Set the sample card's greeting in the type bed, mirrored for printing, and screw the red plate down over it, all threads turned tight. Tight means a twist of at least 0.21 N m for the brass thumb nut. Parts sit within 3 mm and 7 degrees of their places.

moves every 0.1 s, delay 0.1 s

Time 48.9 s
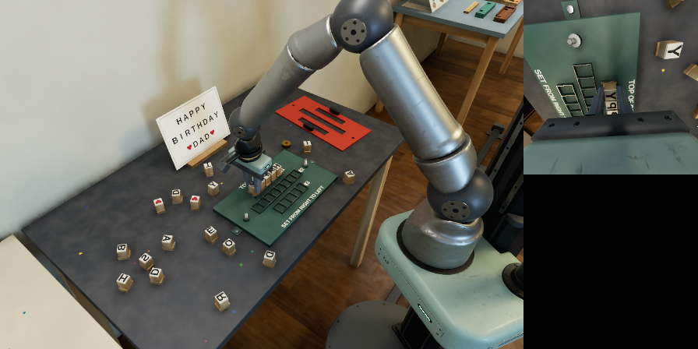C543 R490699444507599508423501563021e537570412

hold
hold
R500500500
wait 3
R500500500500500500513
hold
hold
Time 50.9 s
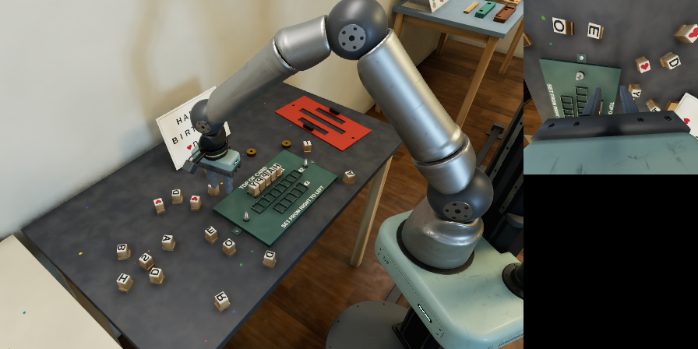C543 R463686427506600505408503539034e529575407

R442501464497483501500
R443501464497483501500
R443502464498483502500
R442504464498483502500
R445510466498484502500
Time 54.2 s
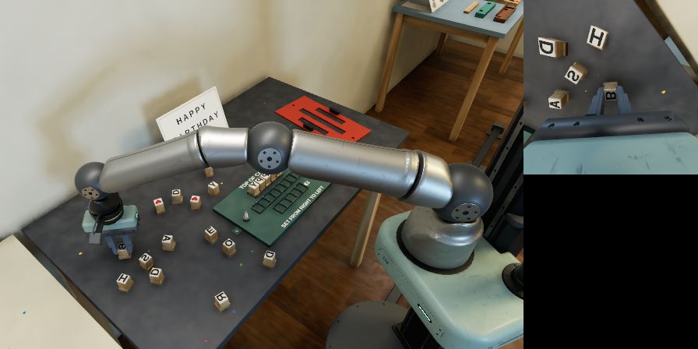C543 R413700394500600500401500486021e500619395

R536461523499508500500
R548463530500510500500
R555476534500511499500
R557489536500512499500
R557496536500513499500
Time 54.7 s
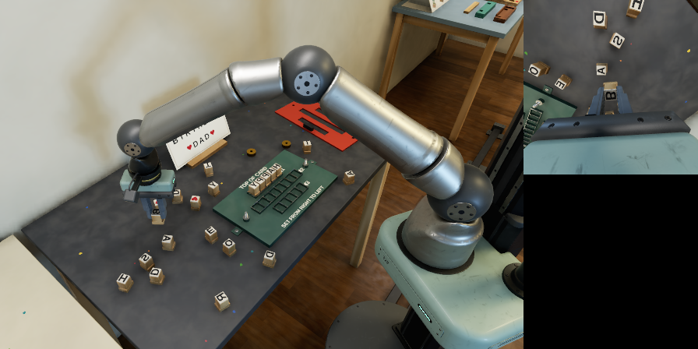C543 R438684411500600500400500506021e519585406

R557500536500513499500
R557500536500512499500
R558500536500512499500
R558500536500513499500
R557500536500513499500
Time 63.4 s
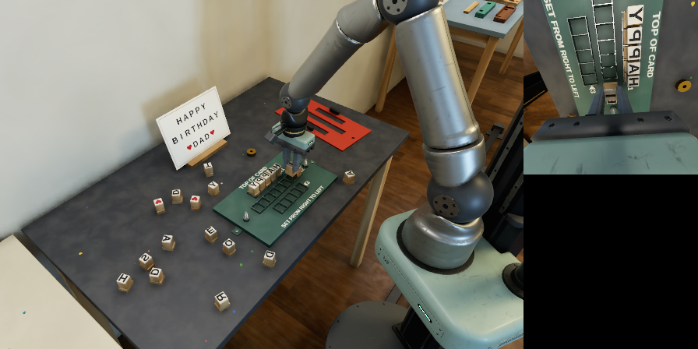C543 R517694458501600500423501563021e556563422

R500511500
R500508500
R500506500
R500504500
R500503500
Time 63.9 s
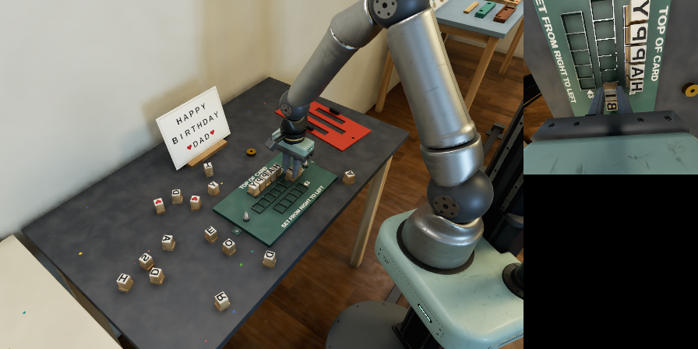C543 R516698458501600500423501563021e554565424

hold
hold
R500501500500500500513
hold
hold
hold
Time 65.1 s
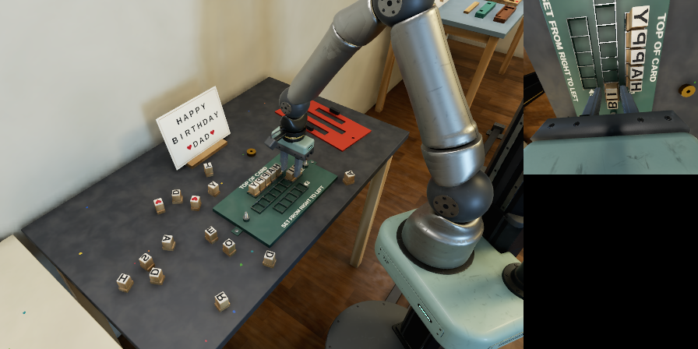C543 R515693455501600500419501559034e557561419

R477494449500480500500
R474499442500478500500
R473500440499477500500
R473500439499476500500
R473500439500477500500
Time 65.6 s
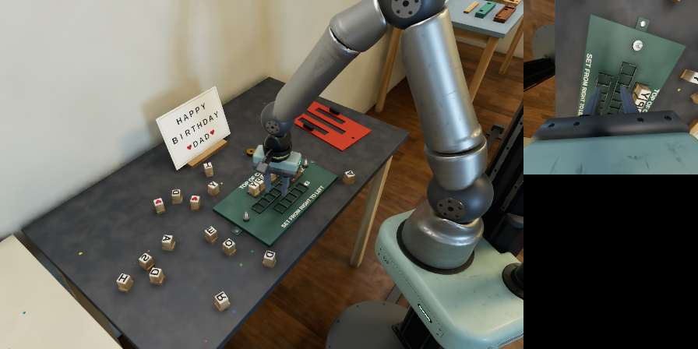C543 R502690425501600500403501523034e552559407

R472500439500477500500
R472500439499476500500
R473500440499476500500
R473501439499477501500
R473502439499477501500
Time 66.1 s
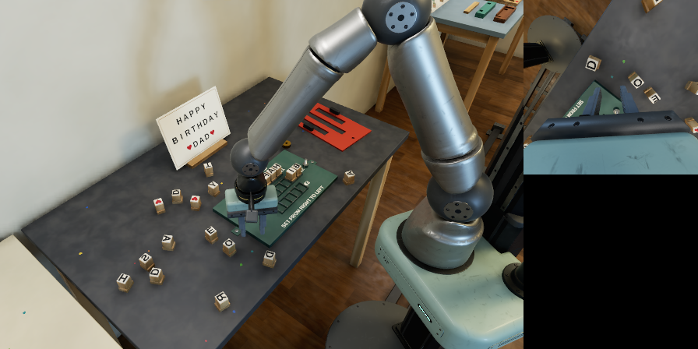C543 R487690391501600500402501478034e543562397

R473504440500477500500
R476507447500480500500
R480510456499483501500
R487509471499489501500
R494505486500495500500
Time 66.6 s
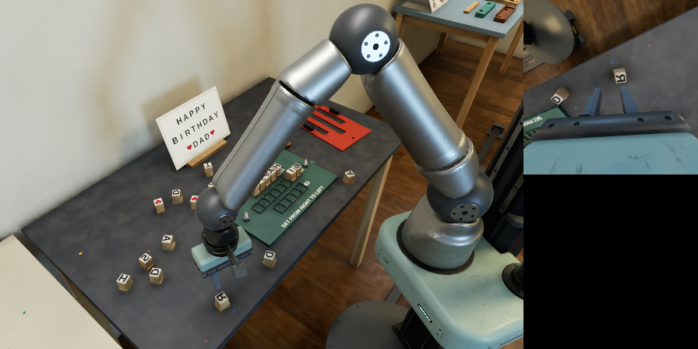C543 R474694362500600500418500443034e530570389

R498502495500498500500
hold
hold
hold
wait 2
R500499501
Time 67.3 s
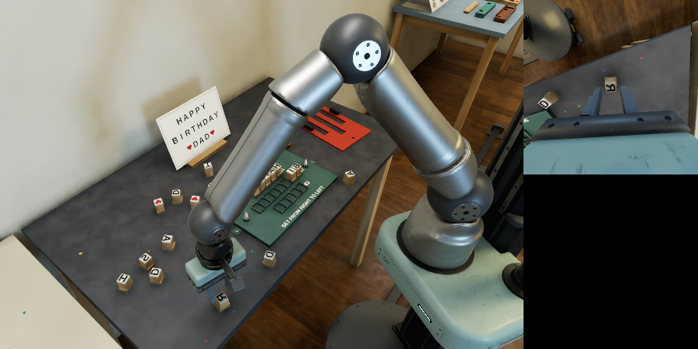C543 R473695360500600500419500441034e530571388

hold
hold
hold
R500505499
R500510498
R500513499
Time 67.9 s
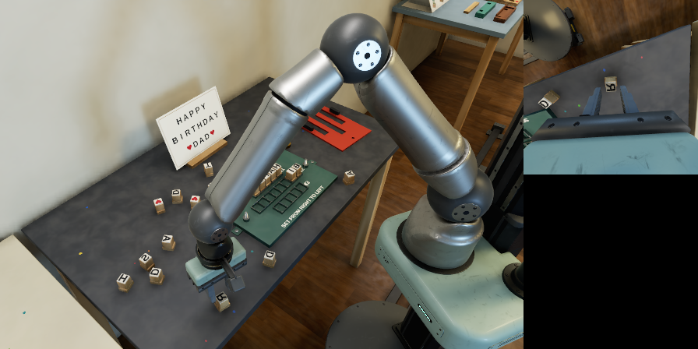C543 R473696360500600500419500441034e528572388

R501513500
R501511500
R500507499
R500504500
R500503500
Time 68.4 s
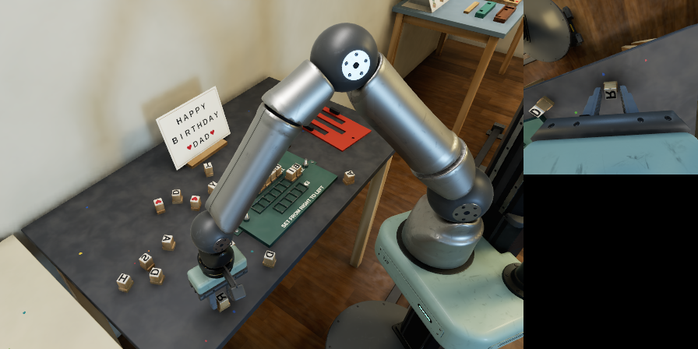C543 R474702360500600500419500441034e526574387

hold
hold
R500500500500500500466
hold
hold
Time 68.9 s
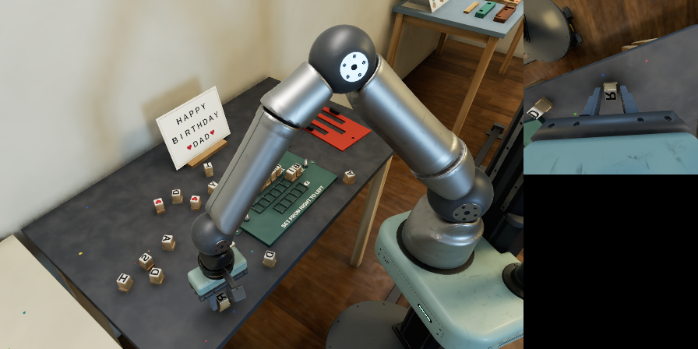C543 R474702360500600500419500441021e526575387

hold
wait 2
R502494504500502500500
R504485511500505500500
R511470526500510500500
R517460541500516500500
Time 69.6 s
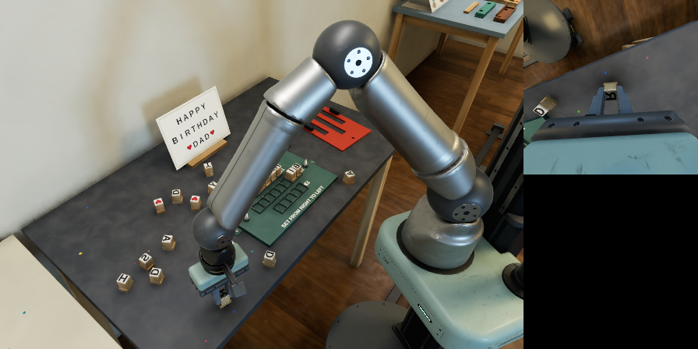C543 R475698363500600500416500446021e532569390

R522464553500521500500
R525476559500524499500
R526489561500525499500
R527497562500525500500
R526500562500524500500
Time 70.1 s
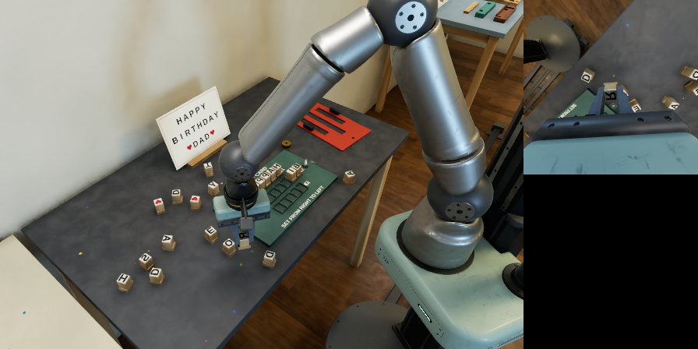C543 R488684394500600499401500486021e551558399

R526500563500524499500
R526500562501525499500
R527501562501525500500
R527501562500525500500
R526503561500524499500
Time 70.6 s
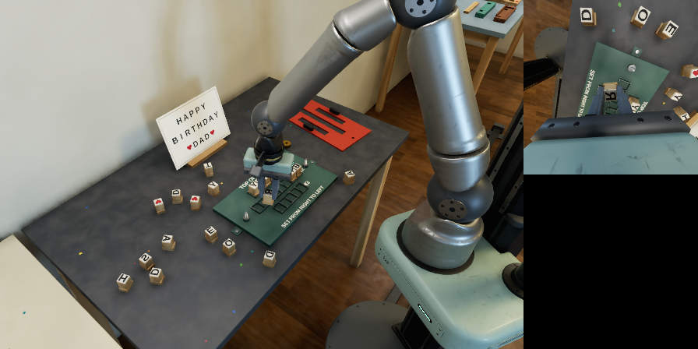C543 R502684429500600499406500533021e558557408

R523508555501522499500
R519511545501518500500
R512508530500512500500
R507505516500506500500
hold
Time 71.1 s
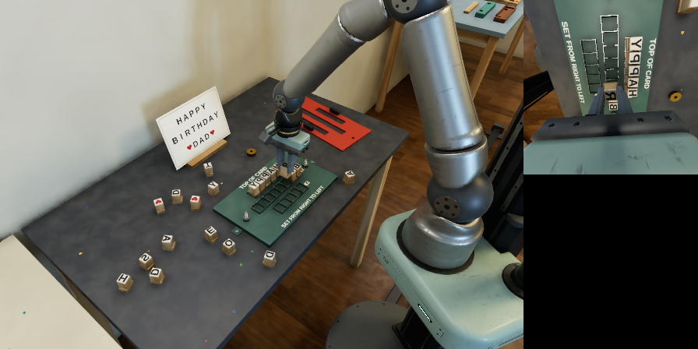C543 R513688453501600499422501562021e558560417

R500501501
hold
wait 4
R499500499
hold
hold
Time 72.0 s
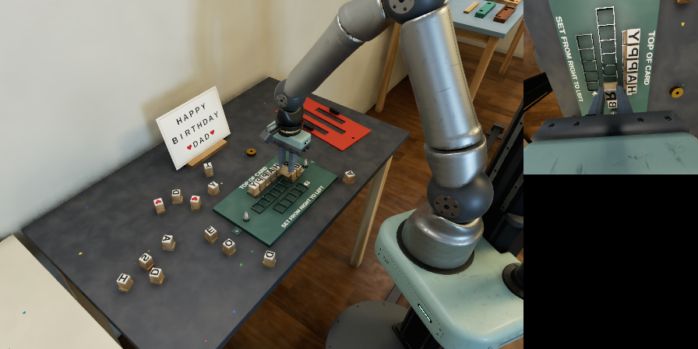C543 R513688453500600499422501562021e558560417

hold
R500505500500501500500
R500511499
R500514499
R500514500
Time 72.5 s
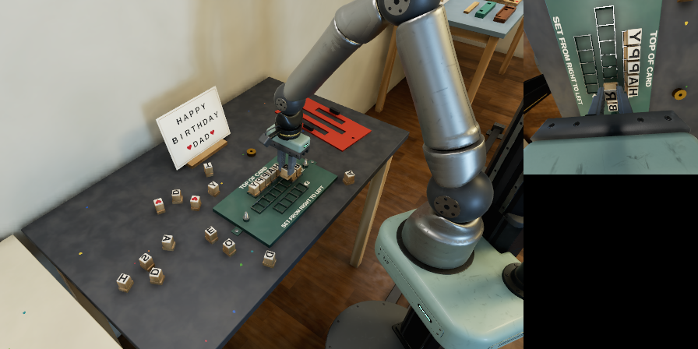C543 R512692453500600499422501563021e556562419

R500513500
R500511500
R500508500
R500506500
R500504500
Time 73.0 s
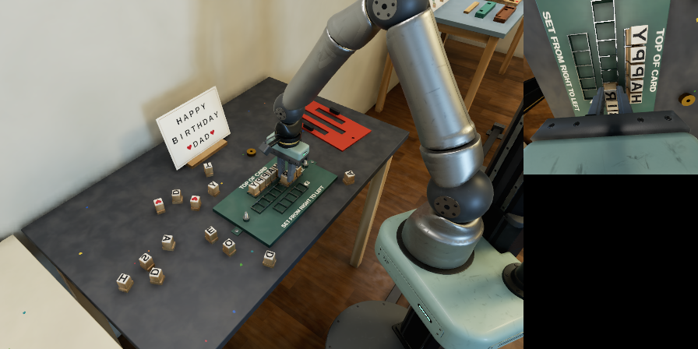C543 R512698453500600499422501563021e552564422

R500503500
R500502500
hold
hold
R500500500500500500513
hold
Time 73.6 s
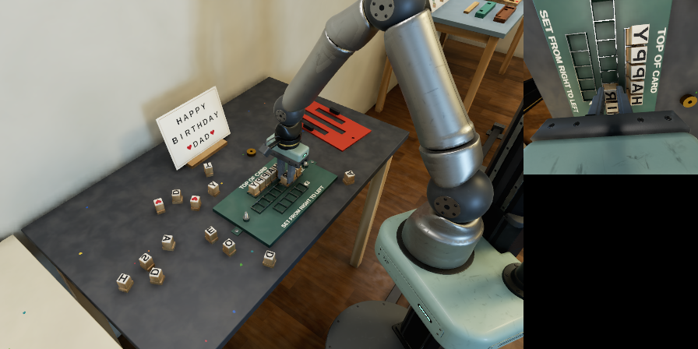C543 R512699453500600499422501563029e552565422

hold
hold
R500497500
R500492500
R498485501
R493479502500502500500
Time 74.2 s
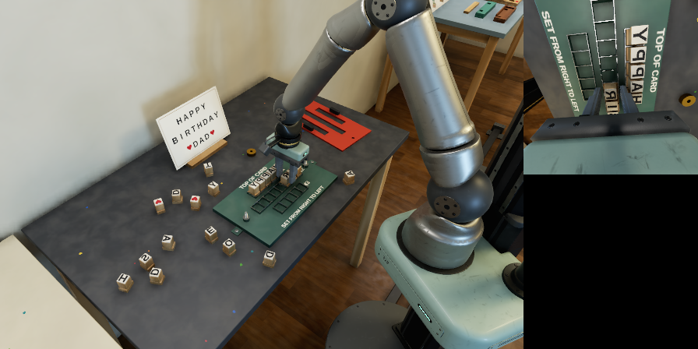C543 R512696453500600499422501563034e554563420

R480482505500506500500
R462491510500510500500
R447498515500514500500
R438500517500517500500
R434502518500518500500
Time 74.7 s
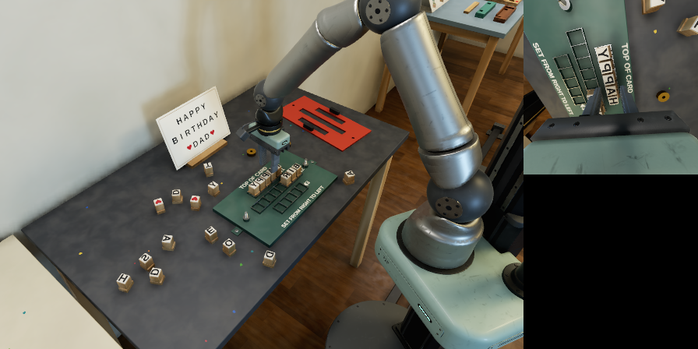C543 R493690458500600499435501576034e543570421

R433503518501518500500
R437506517501517500500
R444510515500515500500
R458511512500511501500
R475508507501506501500
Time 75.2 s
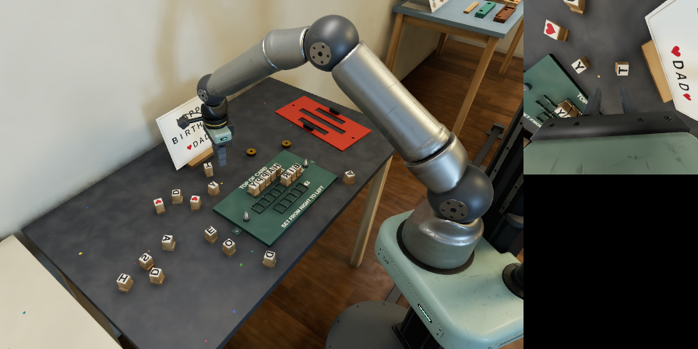C543 R460693467501600499462501592034e523590425

R489503503501503501500
hold
hold
hold
hold
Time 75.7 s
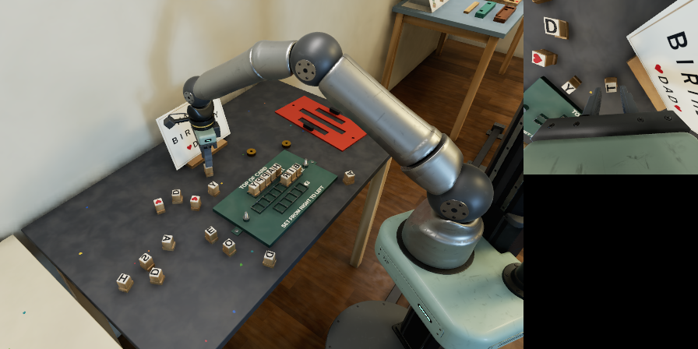C543 R455695468500600500466500594034e522593425

hold
hold
R500500501
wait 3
R500505500
R500510500500501500500
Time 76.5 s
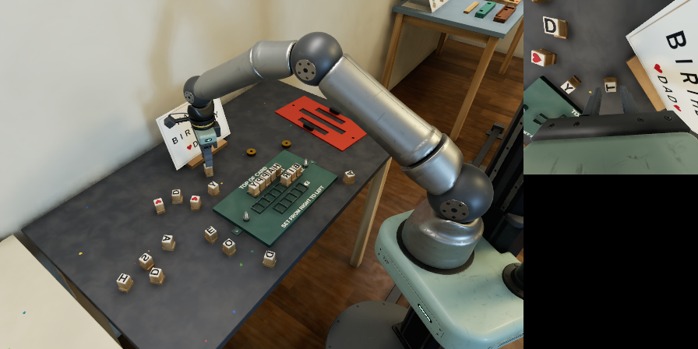C543 R455696469500600500466500594034e521593425

R500513500
R500513500
R499511500
R500508500
R500504500
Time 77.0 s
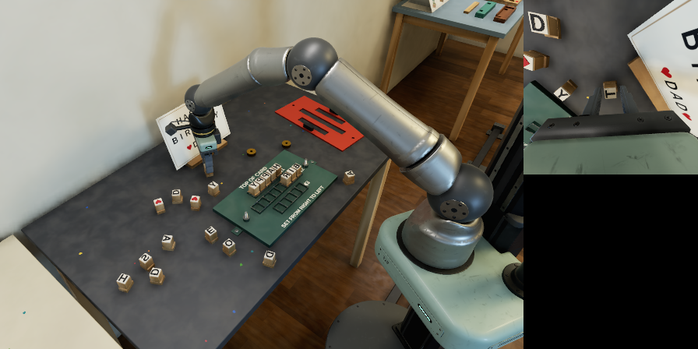C543 R455702469500600500467500594034e520596426

R500502500
R500501500500500500466
hold
hold
hold
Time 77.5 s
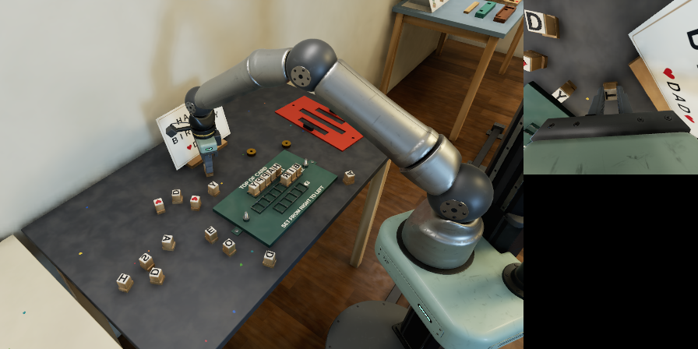C543 R455702469500600500467500594021e520597426

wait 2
R502494499500504500500
R506485497500509500500
R515471494500520500500
R523460492500531500500
R530464489500541500500
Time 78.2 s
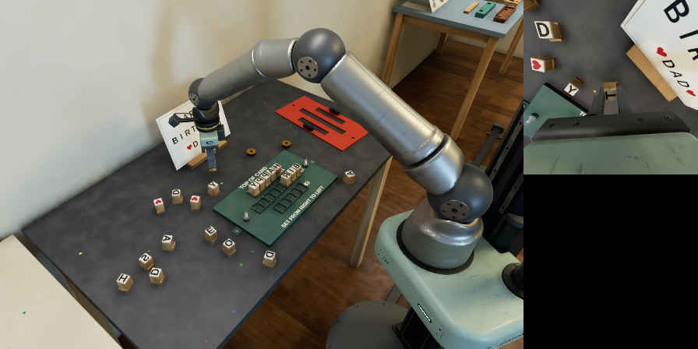C543 R461691466500600500496500600021e525586421

R534476487499547499500
R535489486499549499500
R535496486500550500500
R536500486500550500500
R536500486500549499500
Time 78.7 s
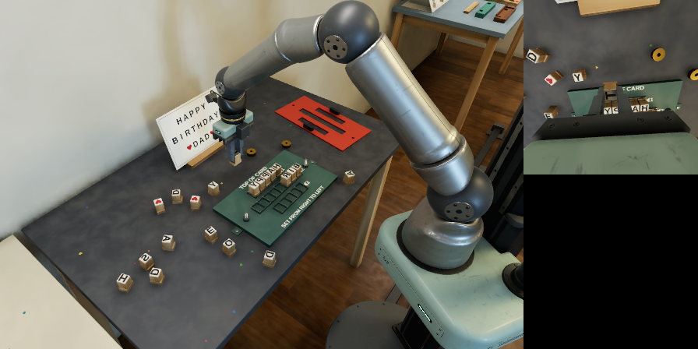C543 R481684459499600500578500563021e533572408

R535500487499549499500
R535500486499550500500
R536501487500550500500
R535503487500549499500
R531508488500544499500
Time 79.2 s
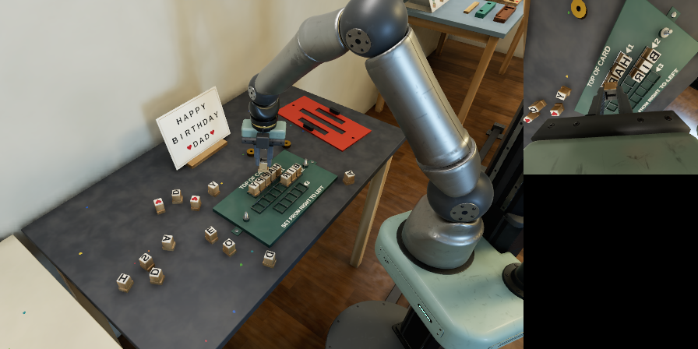C543 R500685452500600500596500473021e539565397

R526510490500537500500
R518509493500524500500
R509505497500512499500
R503503499500505499500
hold
